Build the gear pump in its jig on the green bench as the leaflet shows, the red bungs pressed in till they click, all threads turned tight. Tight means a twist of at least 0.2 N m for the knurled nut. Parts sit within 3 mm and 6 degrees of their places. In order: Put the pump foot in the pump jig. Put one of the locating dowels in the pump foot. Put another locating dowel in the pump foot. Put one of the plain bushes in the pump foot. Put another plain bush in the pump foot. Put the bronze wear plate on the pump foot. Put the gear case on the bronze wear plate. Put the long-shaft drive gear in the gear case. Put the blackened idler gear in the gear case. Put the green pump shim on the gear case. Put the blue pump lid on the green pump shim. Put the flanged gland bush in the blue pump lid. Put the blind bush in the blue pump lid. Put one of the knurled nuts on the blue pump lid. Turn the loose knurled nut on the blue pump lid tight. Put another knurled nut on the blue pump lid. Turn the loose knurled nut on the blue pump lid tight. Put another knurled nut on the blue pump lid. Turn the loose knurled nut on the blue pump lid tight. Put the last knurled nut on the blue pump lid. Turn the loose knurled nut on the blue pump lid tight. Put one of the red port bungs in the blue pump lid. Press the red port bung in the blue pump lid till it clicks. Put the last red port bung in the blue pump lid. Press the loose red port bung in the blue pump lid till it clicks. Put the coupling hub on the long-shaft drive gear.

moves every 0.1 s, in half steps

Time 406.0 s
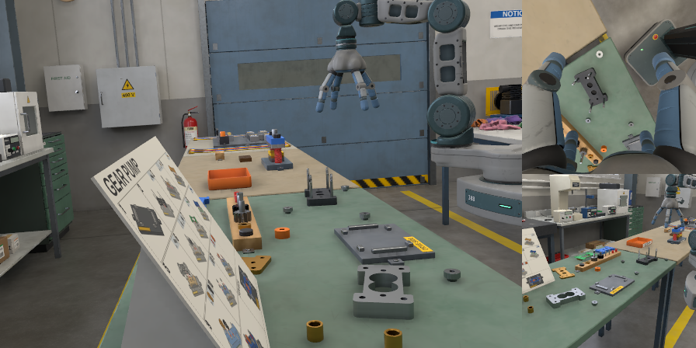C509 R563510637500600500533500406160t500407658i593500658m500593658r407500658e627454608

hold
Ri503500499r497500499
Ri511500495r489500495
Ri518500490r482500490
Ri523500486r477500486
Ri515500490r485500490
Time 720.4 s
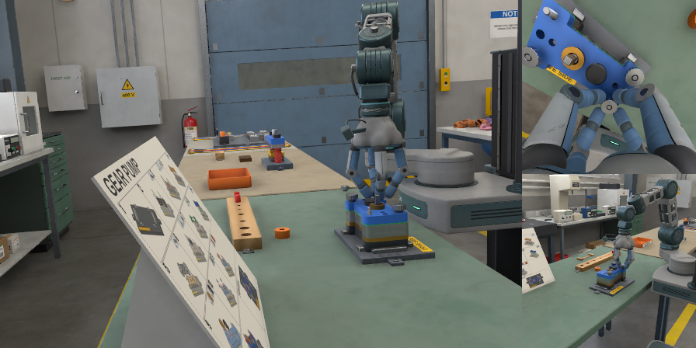C509 R558553525500600500507500600024t500480658i521500658m500523658r478500659e576458588

R500500500t500492500i507500500m500507500r493500499
Rt500494500i505500500m500504500
Rm500501500r497500499
R500498500500492500500r500500499
R500494500500450500500r501500500
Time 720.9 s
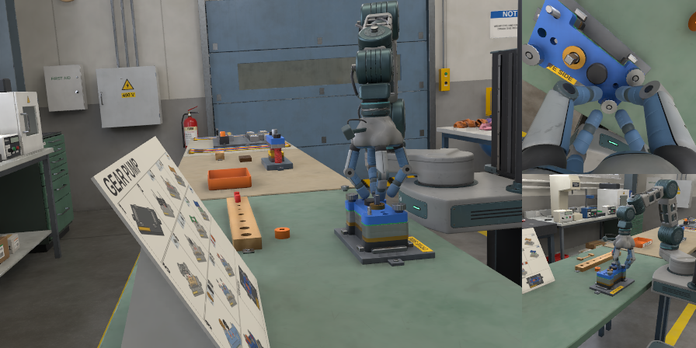C509 R558553525500600500504500600036t500473658i527500658m500527658r472500657e576458588

R500490500500406500500
R500494500500382500500
R500498500500378500500
R500500500500378500500
R500500500500378500500
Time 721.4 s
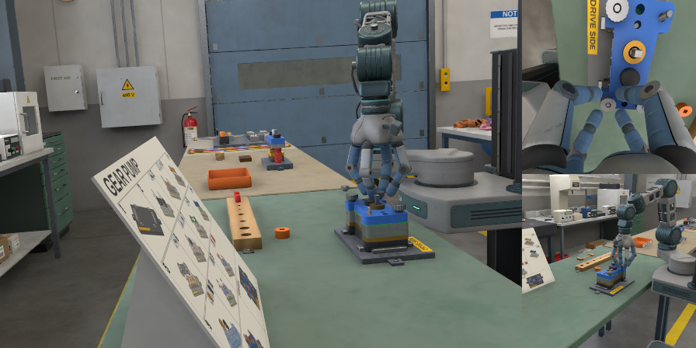C509 R558551525500600500418500558035t500473658i527500658m500527658r473500658e576457588

R500500500500378500500
R500500500500380500500
R500500500500380500500
R500500500500378500500
R500500500500378500500
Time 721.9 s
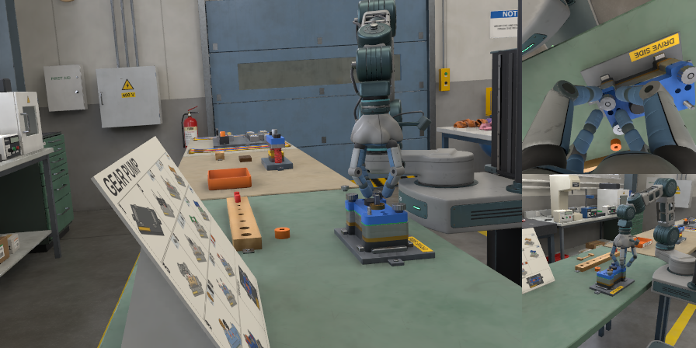C509 R558551525500600500418500443035t500473658i527500658m500527658r473500658e575456588

R500500500500378500500
R500500500500378500500
R500500500500378500500
R500500500500378500500
R500500500500378500500
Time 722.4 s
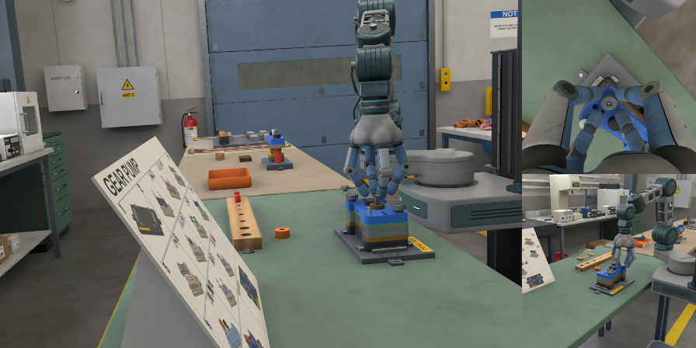C509 R558551525501600500516500401035t500473658i527500658m500527658r473500658e574456588

R500500500500378500500
R500500500500380500500
R500500500500380500500
R500498500499378502500
R500498500499378502500
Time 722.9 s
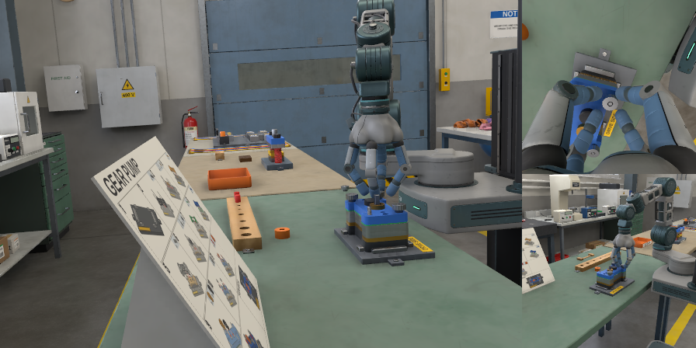C509 R558551525500600500595499470035t500473658i527500658m500527658r473500658e574455588

R502500501500378500500
R500500500500378500500
R500500500500378500500
R500504500500378500500
R500510500500388500500
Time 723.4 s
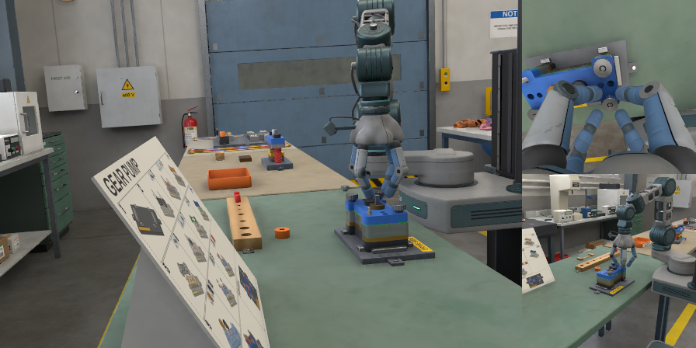C509 R558552525501600500569499572035t500473658i527500658m500527658r473500658e574455588

R500508500500428500500
hold
hold
hold
Rt500505500i494500500m500494500r506500500
hold
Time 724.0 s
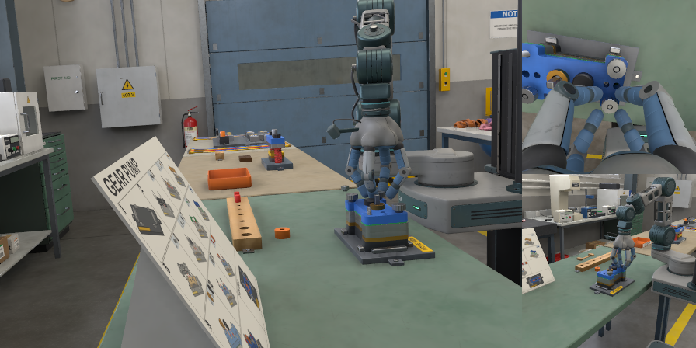C509 R558553525500600500552499585031t500475658i525500658m500525658r475500658e574455587

Rt500505500m500494500r506500500
Rt500505500i494500500m500494500r506500500
Rt500505500i494500500m500499499r506500500
Rt500505500i499500500r501500500
Rt500507497i487500494m500486494r513500494
Rt500522486i464500476m500462476r536500476
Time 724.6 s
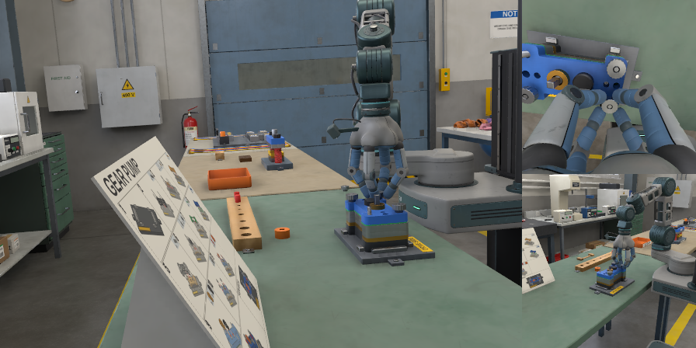C509 R558552525500600500553499585022t500481658i521500659m500523658r479500659e574455587

Rt500534473i449500453m500447454r551500453
Rt500538469i446500445m500445445r554500445
R500498500499526502500t500537470
R500498500499572502500t500536471
R500498500500606500500
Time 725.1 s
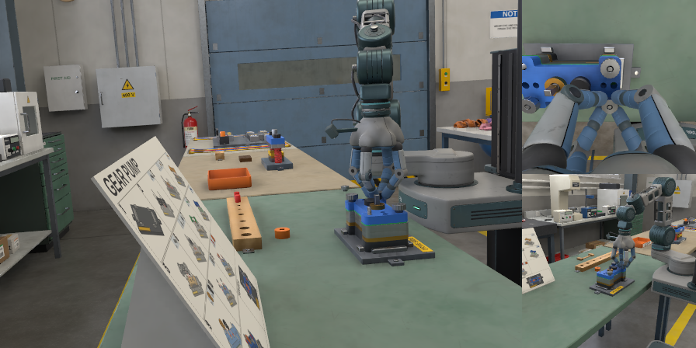C509 R558553525500600500571500571017t500483656i518500657m500520657r482500657e574455587

R500498500500618500500
R500498500499620502500e506506506
R501498498499620502500
R501498498499620502500
R501498498500618500500
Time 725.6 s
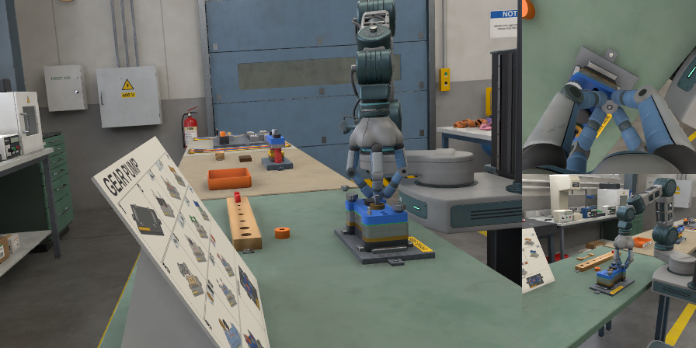C509 R558553525500600500595500470017t500483656i518500657m500520657r482500657e574456588

R501498498500620500500
R499498497500620500500
R500498496500620500500
R500498496499620502500
R500498496502620501500
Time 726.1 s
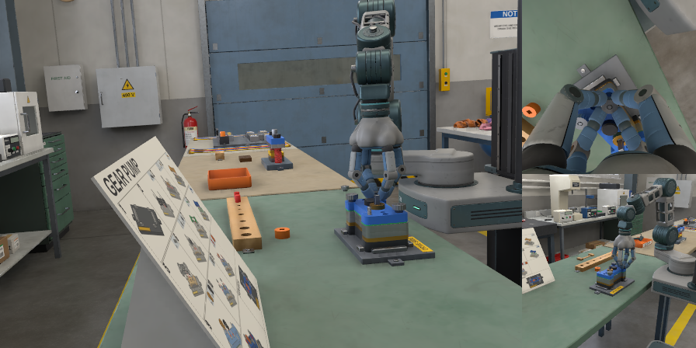C509 R558553525500600500517500401017t500483656i518500657m500519657r482500657e574456588

R499498495502620501500
R498498496500620500500
R498498496500620500500
R498498496500606500500e504506500
R498498496500582500500
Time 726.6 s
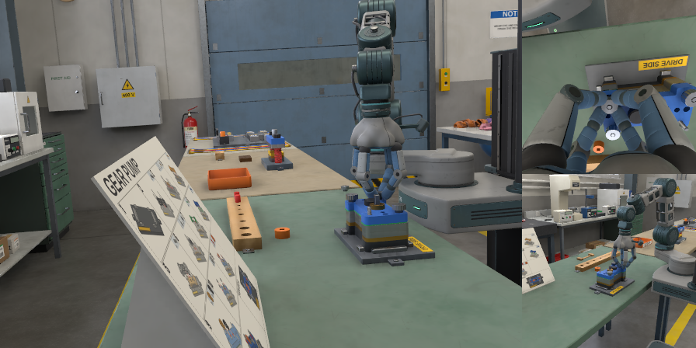C509 R559553525500600501423501437017t500483656i518500657m500519657r482500657e575457588

R498498496499564502500
R498498496500558500500
R498498496500556500500
R497498498498556499500
R497498498498556499500
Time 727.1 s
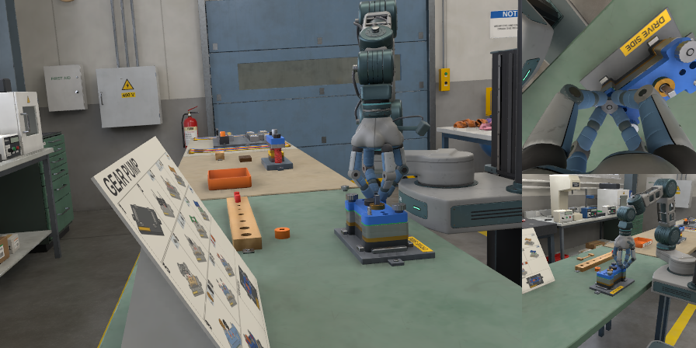C509 R559553525500600500401500486017t500483656i518500657m500519657r482500657e575457588

R497498498500558500500
R497498498500558500500
R497498498500558500500
R497498498500558500500t500536472m500446446r553501444
R497498498500558500500
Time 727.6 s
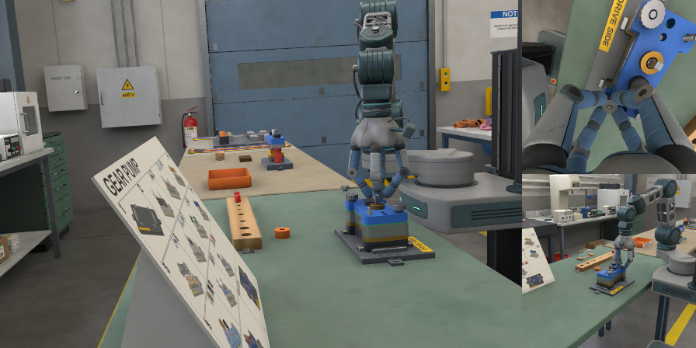C509 R559553525500600501407500537017t500483656i518500657m500519657r482500657e575457588

R497498498498550499500
R496498500498536499500
R496498500500528500500i447501444
R500500500500498500500
hold
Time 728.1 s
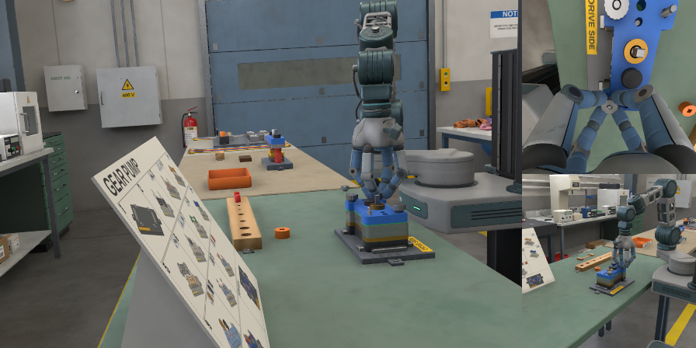C509 R559553525500600500418500557017t500483656i518500657m500519657r482500657e575457588

hold
hold
hold
R500500500500508500500
R500500500500512500500
R500500500498510499500
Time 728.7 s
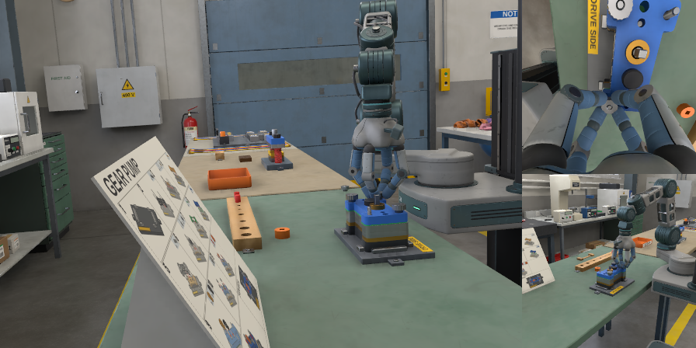C509 R559553525500600501419499558017t500483656i518500657m500519657r482500657e575457588

hold
hold
Rt500528481i455501461m500454463r545501461
Rt500510495i482501490m500482491r518501490
Rt500499500i501500500m500501500r499500500
Rt500497500i503500500m500503500r497500500
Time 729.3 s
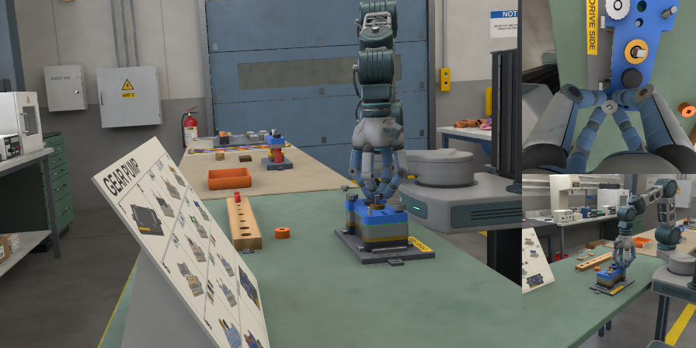C509 R559553525500600500419500559021t500481656i520500658m500521658r480500658e575457588

Rt500495500i505500500m500505500r495500500
Rt500493500i507500499m500506499r493500499
Rt500493501
Rt500496501m500502500
R499496502t500497501i503500500m500502500r497500500
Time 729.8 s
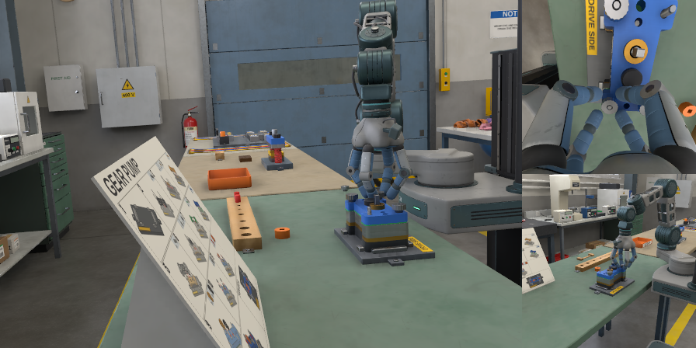C509 R559553525500600500420500560035t500473657i527500657m500527657r473500657e575457588

R500476507500498500500
R501458519500492500500
R500454551500478500500
R503464583503464499500
R503482601500456500500
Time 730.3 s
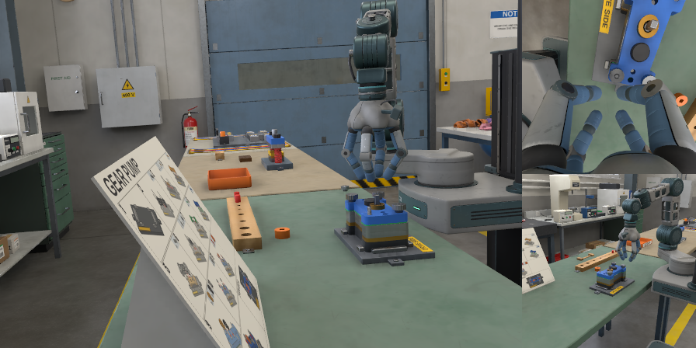C509 R559544538500600500410500544038t500472658i529500657m500529657r471500657e579455600

R504502604500452500500
R503514606501452498500
R503516606503454499500
R503518606502454501500
R504518604502454501500e566506562
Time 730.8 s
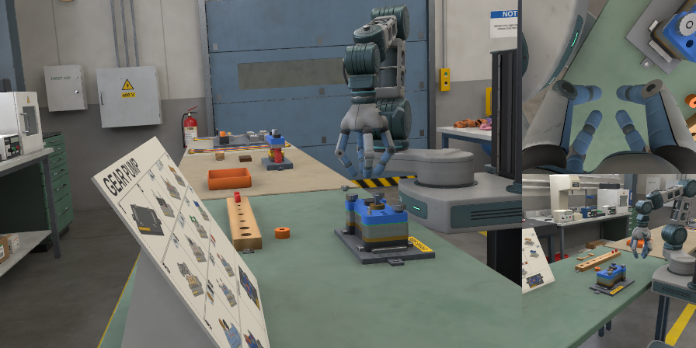C509 R560548566500600499400500501038t500472658i529500657m500529657r471500657e592456623

R504518604501454498500e576502544
R504518604501452498500e581500529
R503518606502452501500e581498515
R503518606502452501500e578498502
R504518604502452501500e569496489
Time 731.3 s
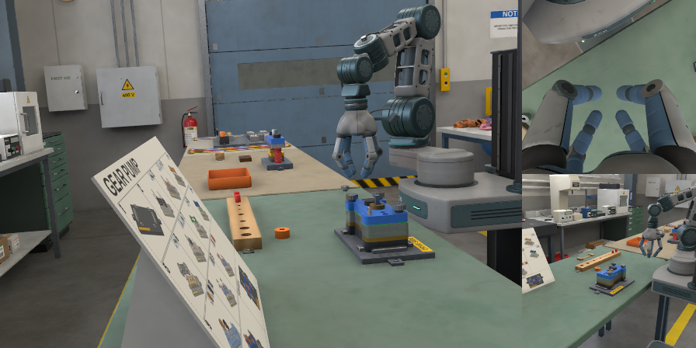C509 R561553594500600499409500460038t500472658i529500657m500529657r471500657e613456630

R504518604502452501500e557496482
R504516604502452501500e542496476
R503516606501454498500e527496474
R503518606502454501500e509498480
R503518606502452501500e499498490
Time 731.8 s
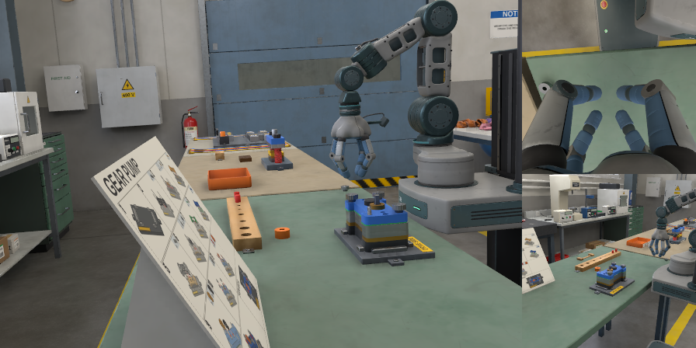C509 R562557622500600499434500425038t500472658i529500657m500529657r471500657e623455624

R501518605502452501500e488500497
R501520605502452501500
R501522605502452501500
R501524600502456501500
R499524576502466501500
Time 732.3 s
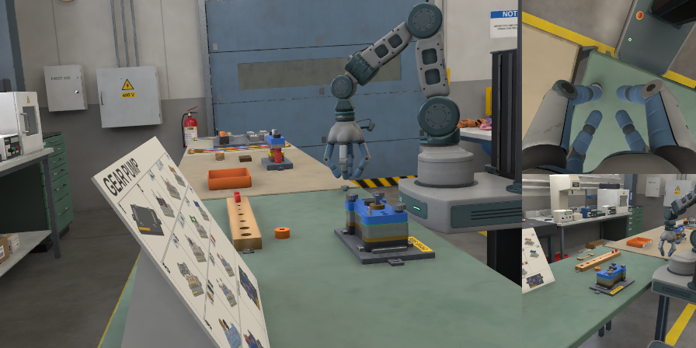C509 R562562647500600499467499406038t500472658i529500657m500529657r471500657e617455626

R499522546503478499500
R498514520
hold
R498500499502500501500
hold
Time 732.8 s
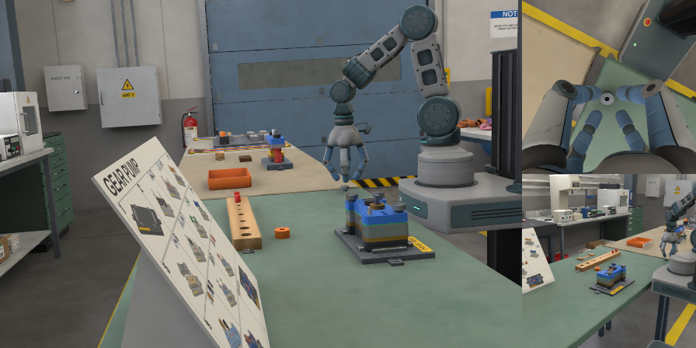C509 R563566653500600500476500403038t500472658i529500657m500529657r471500657e614456629

R498500499
R493504500500498500500
R490510501
R491516499500498500500
R498520499
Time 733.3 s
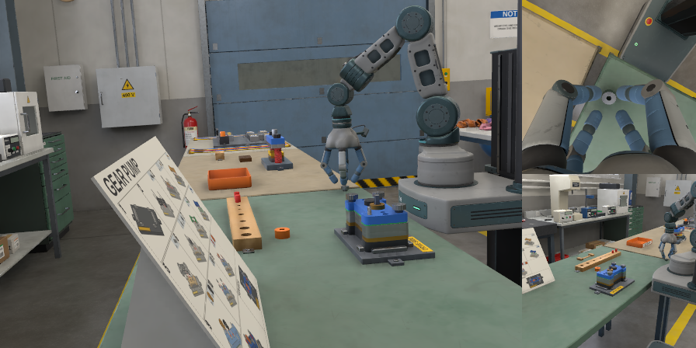C509 R561568653501600500478500403038t500472658i529500657m500529657r471500657e611457630

R500526500
R500530500
R500522500
R500512500
hold
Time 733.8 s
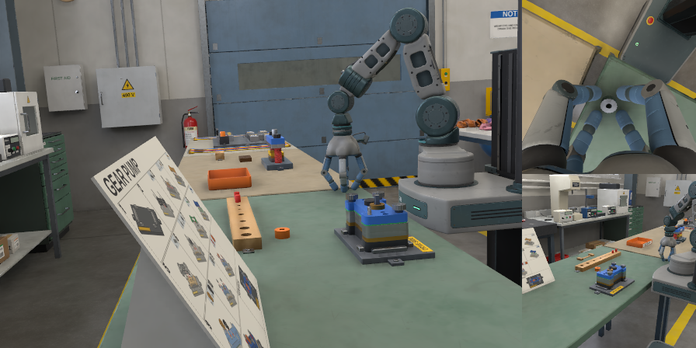C509 R561574653500600500478500403038t500472658i529500657m500529657r471500657e607458631

hold
Rt500505500i496500500m500495500r504500500
hold
Rt500505500i496500500r504500500
Rt500505500i496500500m500495500r504500500
Rt500505500i496500500m500495500r504500500
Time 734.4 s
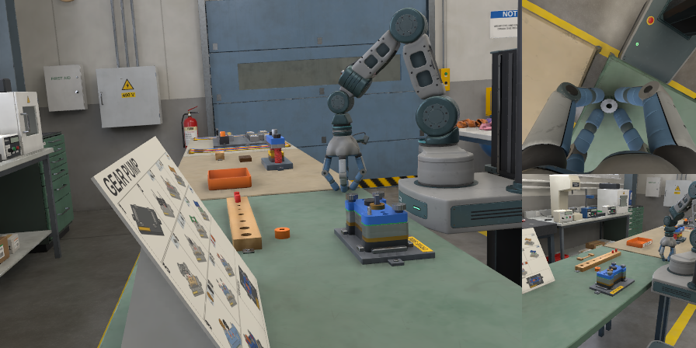C509 R561573653500600500478500403027t500477658i525500657m500523657r475500657e607458631

Rt500505500i496500500m500495500r504500500
Rt500501500i496500500m500498500r504500500
Ri501500500m500500499r504500500
Ri501500500m500500499r505500500
Rt500502499i499500500m500498499r501500500
Rt500507497i490500496m500490496r506500497
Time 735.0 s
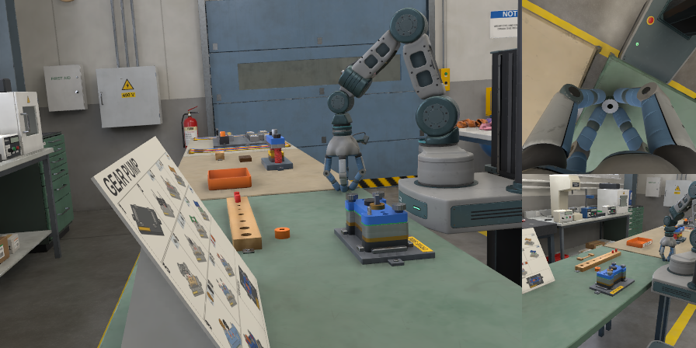C509 R561573653500600500478500403023t500480658i523500658m500522658r481500658e607458631

Rt500510496i484500494m500485494r511500494
hold
Rt500509496i487500494r511500494
Ri486500493m500486494
Rr512500494
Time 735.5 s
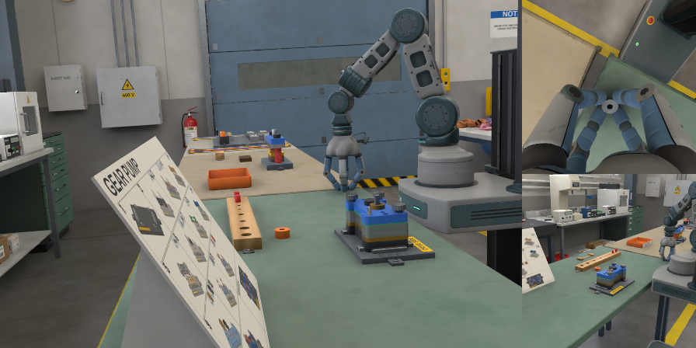C509 R561573653500600500478500403020t500481657i521500658m500520657r482500657e607458631

Rm500485493
R499496497t500510496i485500493
R498484483500494500500t500510495i485500492r513500493
R498470464500484500500m501484492
R494464434500472500500i484500492m501484492
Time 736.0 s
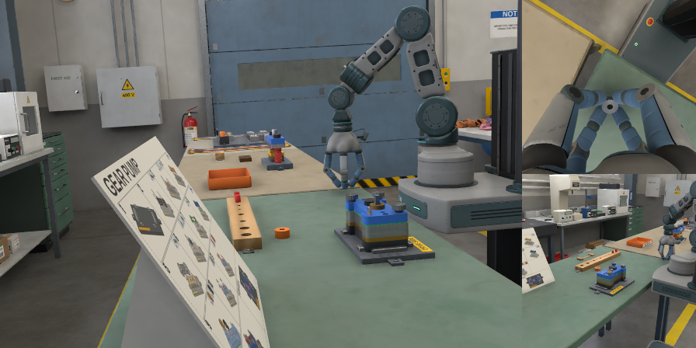C509 R560569648500600500485500401020t500482657i521500657m500520657r482500657e610457629

R491464412500462500500t500510495m501483492r514500493
R489470401498456499500i483500491m501482491r515500492
R489476396498454499500t500512494i482500490m501481490
R489480396498456499500r516500492
R489480396498456499500m501481491e501502491
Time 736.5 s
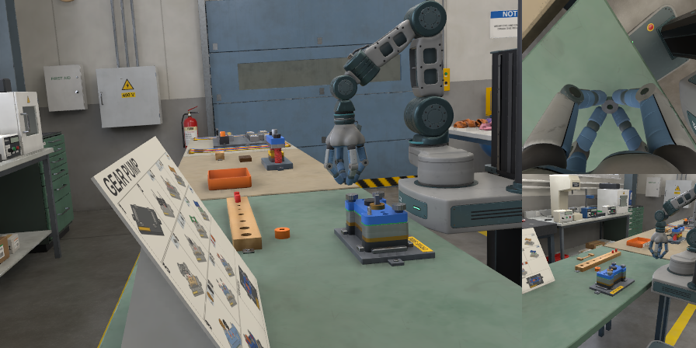C509 R558562621500600500525500403019t500482657i520500657m500520657r482500657e616455624

R490480394498456499500e492502490
R492480395498454499500
R487480395498454499500
R487480395498456499500
R490480394497456501500
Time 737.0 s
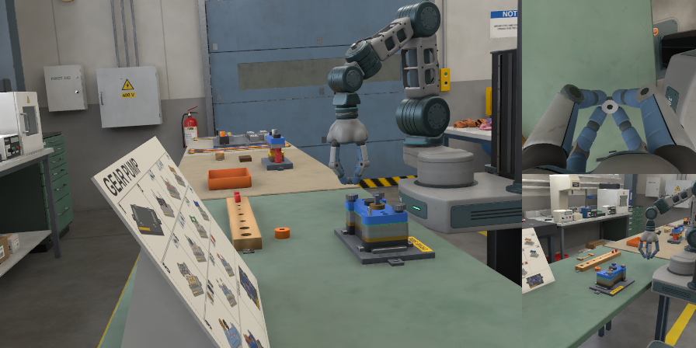C509 R555557593501600501562500421019t500482657i520500657m500520658r482500657e610455623

R489480396498456499500
R488480398498454499500t500511495m501481490
R489480396498454499500
R491480397498456499500
R489480396498456499500
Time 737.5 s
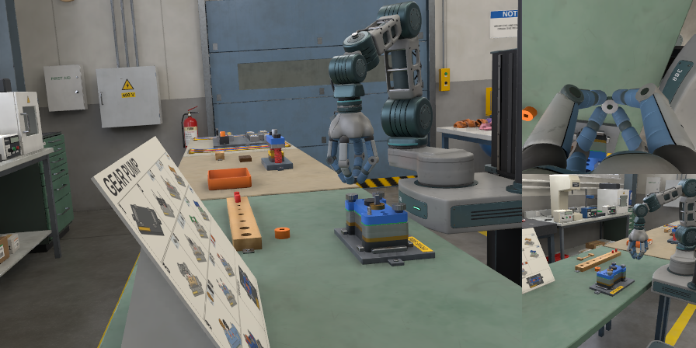C509 R552551566501600500588499453019t500482657i520500657m500520657r482500657e596456616

R489480396498456499500
R489480396500456500500
R489480396499456502500e456512437
R490480394497454501500e458516434
R491480397498454499500e457516431
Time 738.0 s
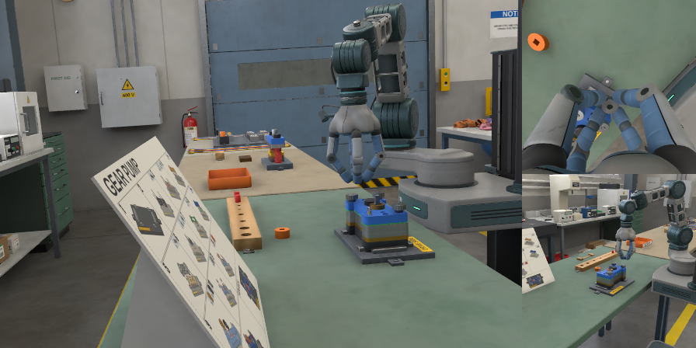C509 R550546538501600501600499493019t500482657i520500657m500520657r482500657e582458600

R489480396498456499500i482501491m501481490r516501492
R489480396500456500500i482501491m501481490r516501492
R491480397499456502500i482501491m501481490r516501492
R489484396497456501500i482501491m501481490r516501492
R489488396498456499500i482501491m501481490r516501492
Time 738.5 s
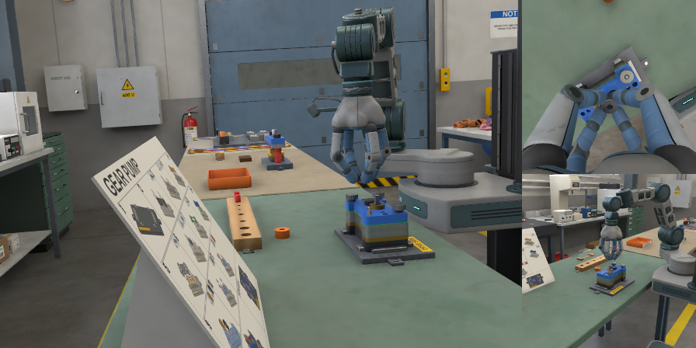C509 R547541510502600501594498534019t500482657i520500657m500520657r482500657e571463579

R491504397500456500500i482501491m501481490r516501492
R491520404499460502500i482501491m502481490r516501492
R493532436497472501500i482501491m502481490r516501492
R497534470497486501500i482501491m502481490r516501492e495524474
R500522493i482501491m502481490r516501492
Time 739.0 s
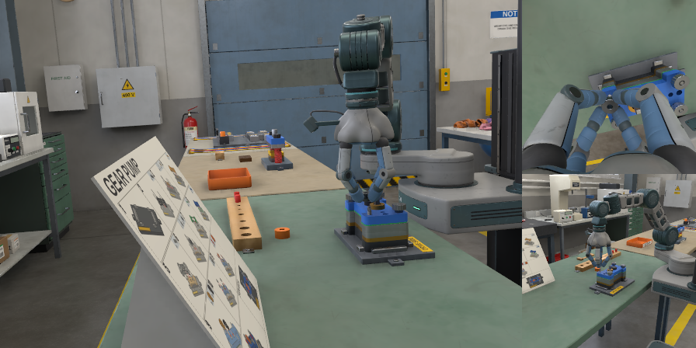C509 R545547493501600501582498557019t500482657i520500657m500520657r482500657e565470560

Ri482501491m502481490r516501492
Ri482501491m502481490r516501492
R499500502i482501491m502481490r516501492
Ri482501491m502481490r516501492
Ri482501491m502481490r516501492
R503500499i482501491m502481490r516501492
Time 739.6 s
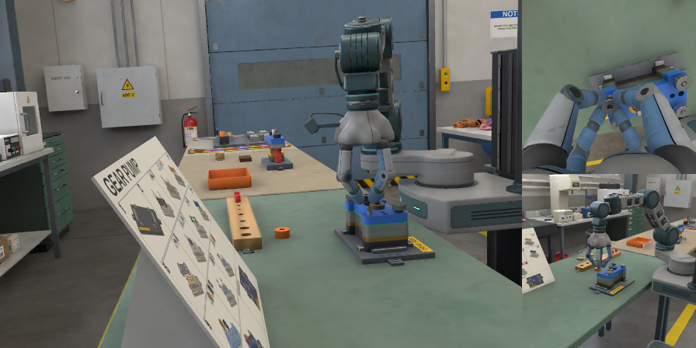C509 R545547493501600501582499557019t500482657i520500657m500520657r482500657e565471560

R510502499502500501500i482501491m502481490r516501492
R512504500i482501491m502481490r516501492
R507502500i482501491m502481490r516501492
Ri482501491m502481490r516501492
Ri482501491m502481490r516501492
Ri482501491m502481490r516501492
Ri482501491m502481490r516501492
